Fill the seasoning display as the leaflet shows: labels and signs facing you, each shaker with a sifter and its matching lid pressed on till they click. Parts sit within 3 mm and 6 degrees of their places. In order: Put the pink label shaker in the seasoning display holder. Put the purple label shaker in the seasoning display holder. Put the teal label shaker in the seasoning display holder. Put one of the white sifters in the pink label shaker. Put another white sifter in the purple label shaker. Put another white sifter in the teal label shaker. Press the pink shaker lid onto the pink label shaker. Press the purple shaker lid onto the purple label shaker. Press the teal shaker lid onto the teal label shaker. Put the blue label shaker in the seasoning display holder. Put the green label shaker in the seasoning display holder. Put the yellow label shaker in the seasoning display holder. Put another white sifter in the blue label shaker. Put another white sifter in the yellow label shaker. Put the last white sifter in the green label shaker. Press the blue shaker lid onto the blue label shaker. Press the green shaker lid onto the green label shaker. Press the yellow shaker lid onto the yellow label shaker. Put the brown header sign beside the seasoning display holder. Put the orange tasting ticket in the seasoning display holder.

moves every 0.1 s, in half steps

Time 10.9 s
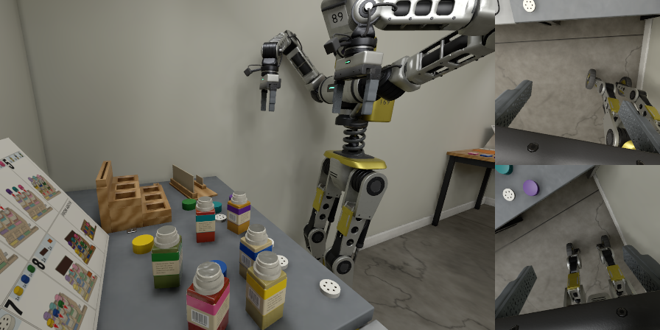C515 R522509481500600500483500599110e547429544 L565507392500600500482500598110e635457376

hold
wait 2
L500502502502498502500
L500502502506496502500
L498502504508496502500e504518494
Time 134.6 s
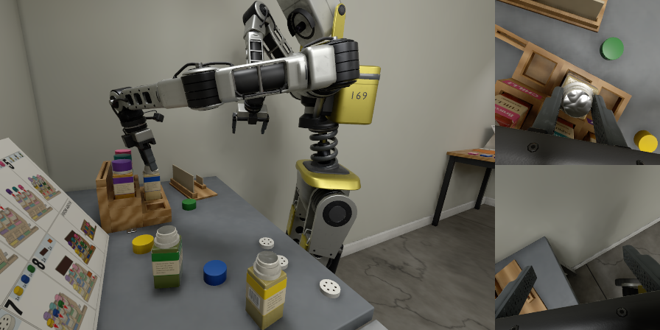C515 R504531485492576564599500513110e508426484 L426558426521596518566500425037e476497379

L500532500
L500520498
L500506498
hold
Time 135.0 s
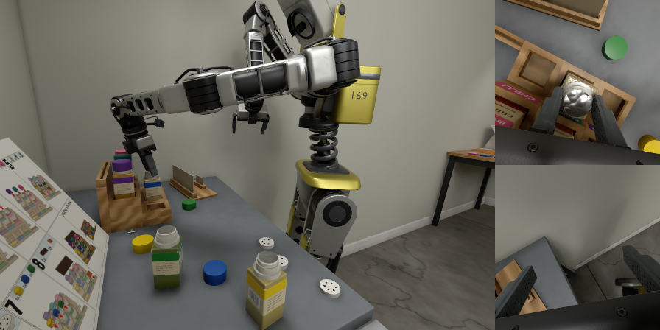C515 R504531485492576564599500513110e508426484 L426561426521596519566500425037e477499380

hold
L498506498500500500512
hold
hold
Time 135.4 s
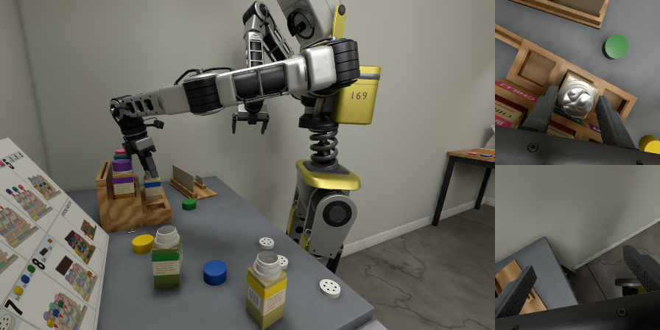C515 R504531485492576564599500513110e508426484 L426562426521596519566500425049e477499381

hold
hold
hold
L495464488498498500500e497476484
L494430474498494500507e496460462
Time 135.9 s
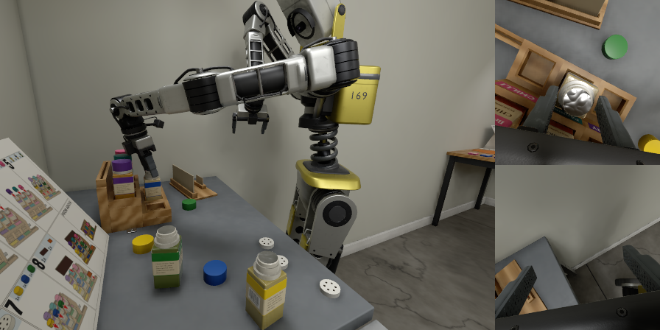C515 R504531485492576564599500513110e508426484 L426560425521596518566500425049e477498380

L509430447498484502500e503466416
L529452424498476502500
L542466407498470502500
L548470403498468502500
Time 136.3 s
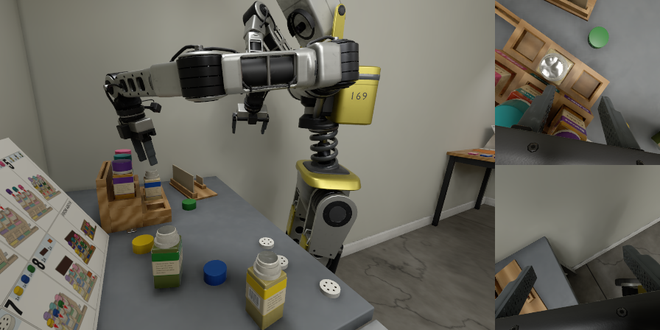C515 R504531485492576564599500513110e508426484 L430548411515597519577500436056e480493358

L550476403496466502500
L550480401496466500500
L550486399496464500500
L550492399496464500500e575486413
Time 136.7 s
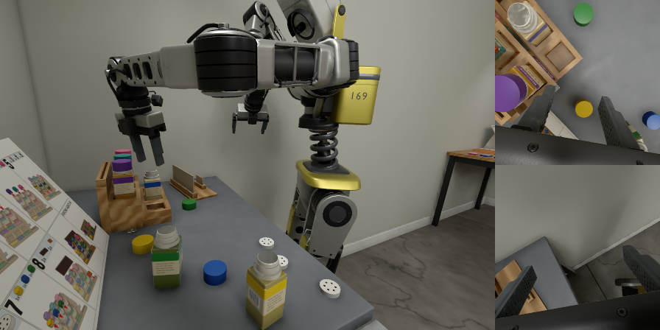C515 R504531485492576564599500513110e508426484 L441543390509598520591501458056e493491335

L550498399496466500500e577484423
L550502399496466500500
L550508399494466500500
L550510399494466498500
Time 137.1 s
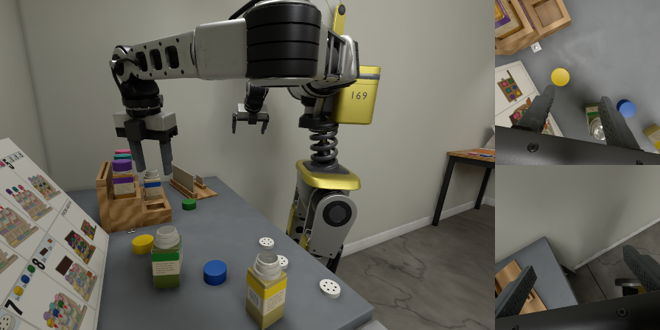C515 R504531485492576564599500513110e508426484 L451543368503598518598501482056e511488320

L550514401496466498500
L548516401496466500500
L543514413496470500500
L536512430496476498500
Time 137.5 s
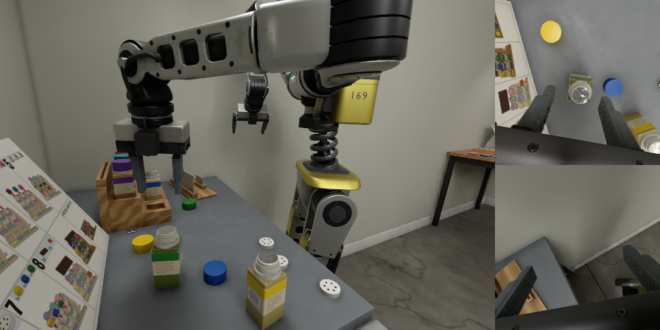C515 R504531485492576564599500513110e508426484 L462546348498599515600501506056e529485312

L520508459498486498500
L507504484
hold
hold
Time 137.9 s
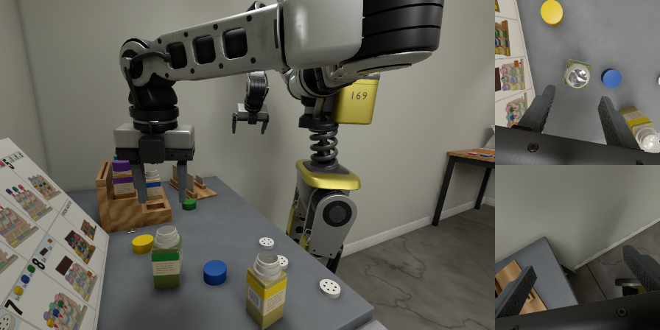C515 R504531485492576564599500513110e508426484 L464547342498599514599500513056e533484311

L498532508498498500500
L497566512
L499582512
L499574510500498500500
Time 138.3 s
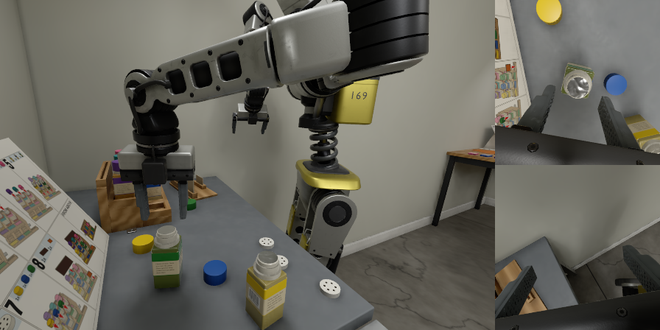C515 R504531485492576564599500513110e508426484 L464556344498599514599500514056e530487312

L500556508
L498536506
L498518502
L500506502
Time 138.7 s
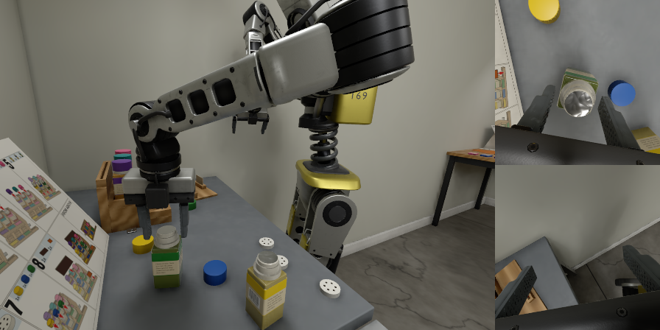C515 R504531485492576564599500513110e508426484 L464567346498599513599500515056e528489312

hold
L500498500500500500460
L500500500500500500460
L500500500500500500460
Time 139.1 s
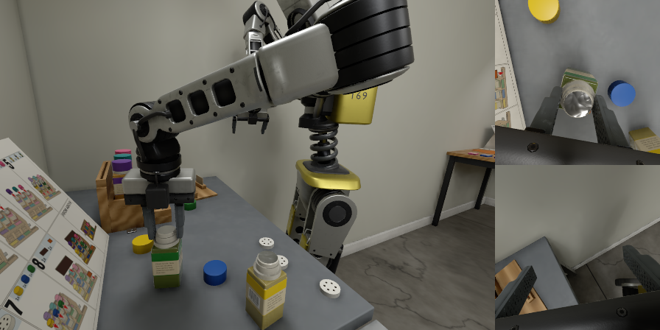C515 R504531485492576564599500513110e508426484 L464567346498599513599500515038e528489312

L500500500500500500490
L500500500500500500490
L500500500500500500490
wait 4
L498462504
L495426514
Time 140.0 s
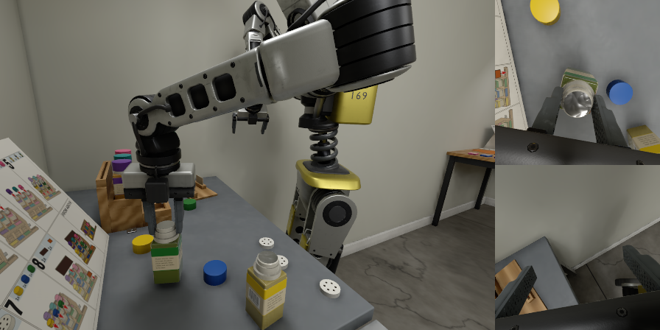C515 R504531485492576564599500513110e508426484 L463562346498599513599500515037e528489312

L480418541500496500500
L468434568500494500500e455496515
L457450587500492500500
L454460595500490500500
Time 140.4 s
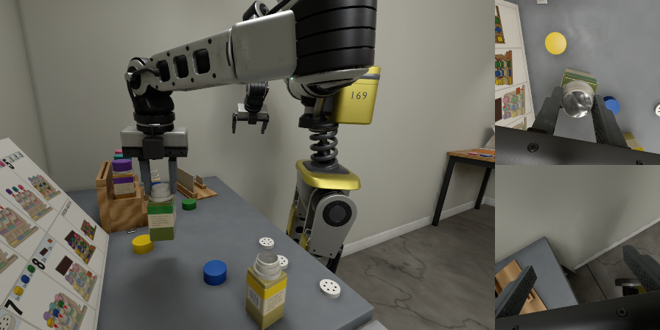C515 R504531485492576564599500513110e508426484 L456549361498599513598500519037e521488315

L454466597500490500500
L454466597500492502500
L454466597502492502500
L454466597502490500500e425496559
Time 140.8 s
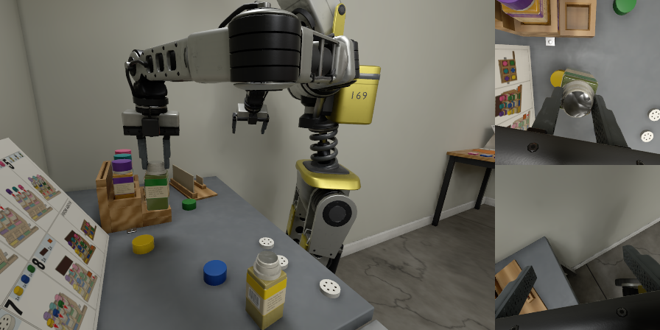C515 R504531485492576564599500513110e508426484 L447542382496599513597500526037e504490325

L454466597500490500500e426492567
L454466597500492500500e430488572
L454466597500492502500
L454466595500490502500
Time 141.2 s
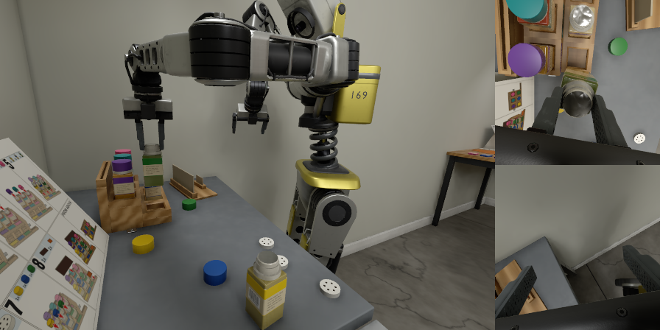C515 R504531485492576564599500513110e508425484 L437535402496599513595500532037e489487340

L456466597500490502500
L456466597500492500500
L454464597500492500500
L454466597502490502500
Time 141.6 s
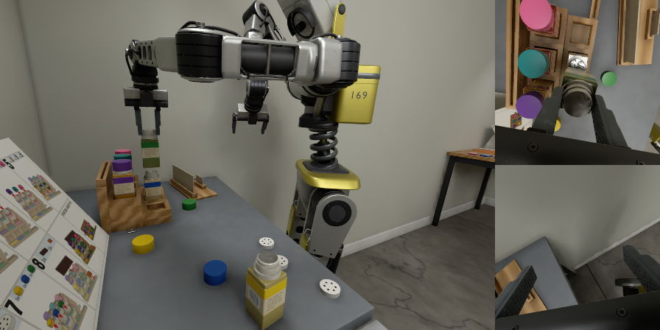C515 R504531485492576564599500513110e508425484 L427528423495599512592500539037e478484360

L454474597502490502500
L456492593500492502500
L461530579500492502500
L469570558500494502500
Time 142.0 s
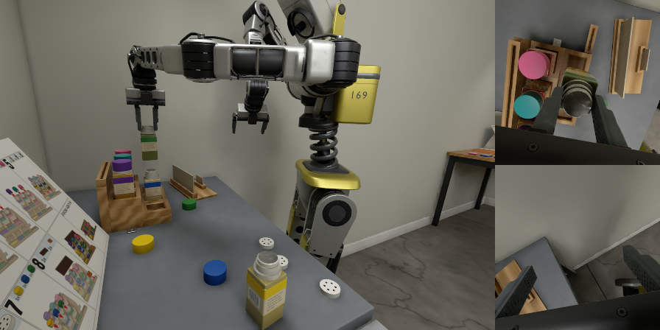C515 R504531485492576564599500513110e508425484 L418530441494599512589500545037e475482384

L484598531e501538548
L493606510e503542520
L498594498
L500574498
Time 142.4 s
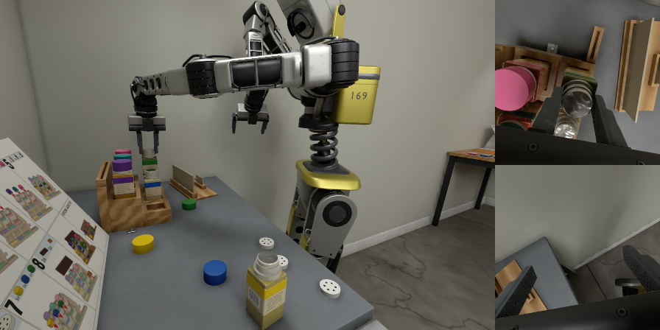C515 R504531485492576564599500513110e508426484 L417550444493599512589500545037e476490391

L500540498500500500500
hold
L500500498
hold
hold
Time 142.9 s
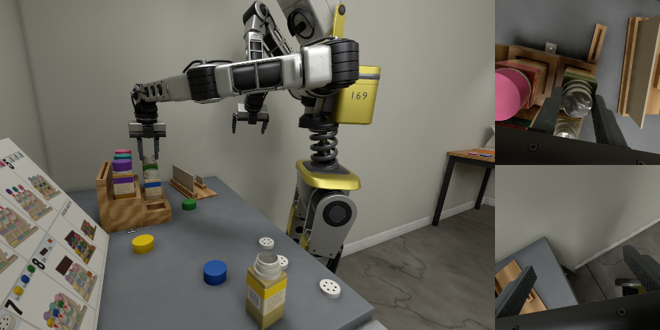C515 R504531485492576564599500513110e508426484 L417554444494599512589500545037e476493392

L500506498
L500514498
L500522498
L500528500
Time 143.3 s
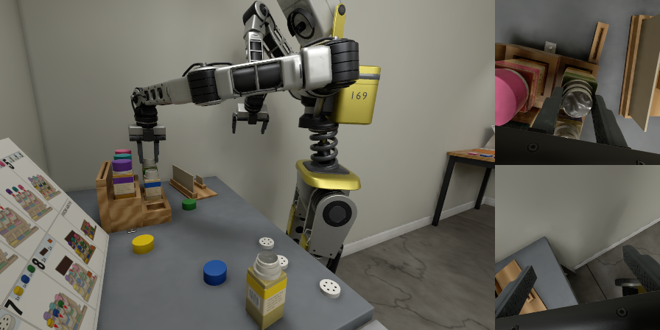C515 R504531485492576564599500513110e508426484 L417557443494599512589500545037e476495392

L500532500
L500532500
L502520500
hold
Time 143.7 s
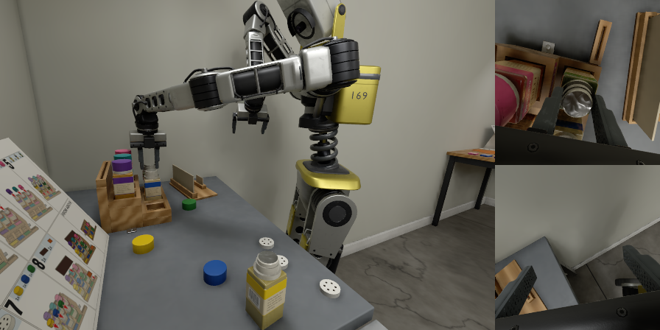C515 R504531485492576564599500513110e508426484 L417562443493599512589501545037e477497393

hold
L500506498500500498512
hold
L500504500
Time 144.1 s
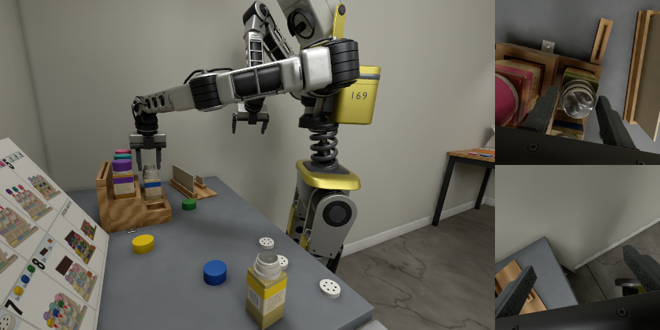C515 R504531485492576564599500513110e508426484 L417563443494599512589500545049e477498393

hold
hold
hold
hold
L507464490
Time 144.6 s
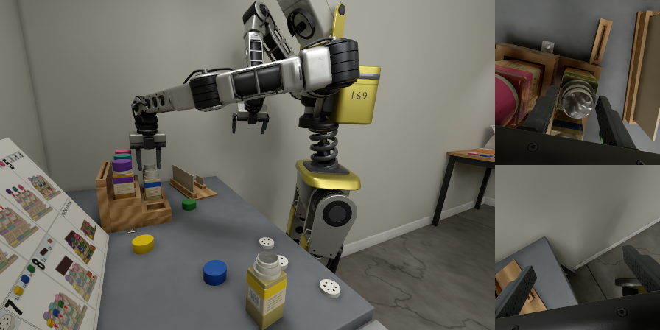C515 R504531485492576564599500513110e508426484 L417562443494599512589500545049e477498394

L517434475500498500507
L537442448
L558472426498498498500e503488382
L569490414496496496500
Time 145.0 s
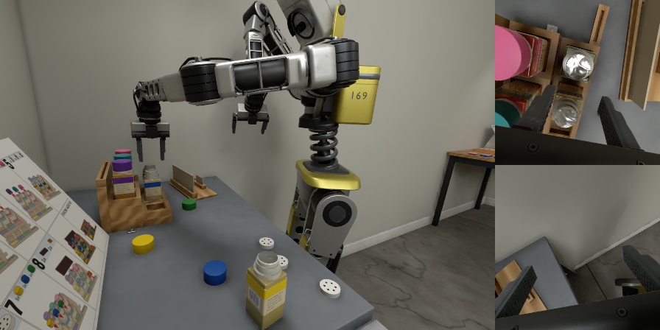C515 R504531485492576564599500513110e508426484 L424552434493599512589501546056e476494374

L573494411
L575498409498496496500
L575498409498496496500
L575498409496496496500
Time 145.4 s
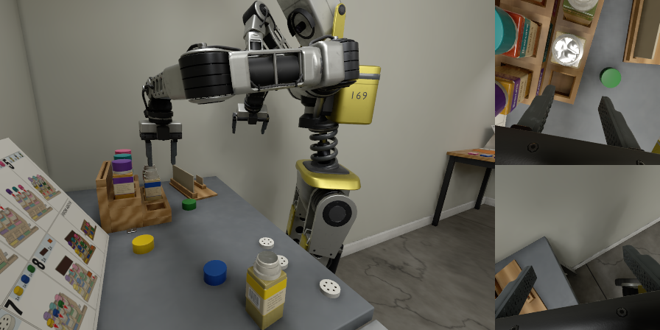C515 R504531485492576564599500513110e508426484 L439551415494599510587500549056e483494351

L573498409e555490409
L573498409498498496500e563486410
L575496407498496496500
L575496409496496496500
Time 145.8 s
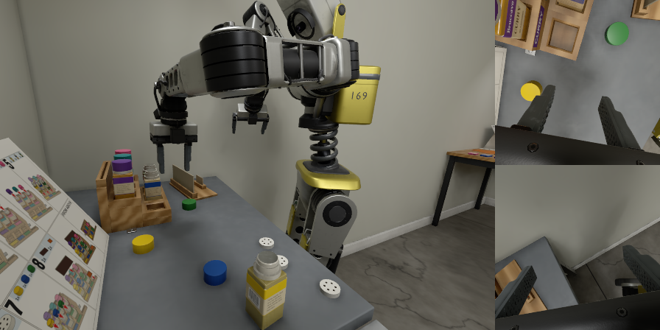C515 R504531485492576564599500513110e508426484 L453550398495600508587500550056e497492332

L573498409
L573498409498496498500
L573496409498496496500
L575496409496496496500
